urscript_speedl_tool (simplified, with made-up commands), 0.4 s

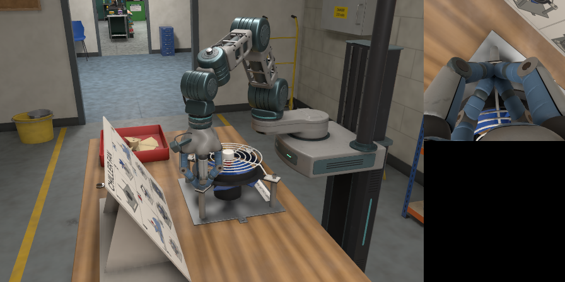R -31 479 878, 0 100 0, -14 0 99, 5, tips 0 -12 158, 12 0 157, 0 12 158, -12 0 158. Base. Camera 597, 0 38 92, 100 1 0

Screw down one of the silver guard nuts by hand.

speedl(in_tool([0.001, 0.001, 0.000, 0.01, 0.00, 0.78]), a=5)
rq_move(251)
set_thumb([0.000, 0.000, 0.000])
set_index([0.000, 0.000, 0.000])
set_middle([0.000, 0.000, 0.000])
set_ring([0.000, 0.000, 0.000])
set_base([0.000, 0.000, 0.000])
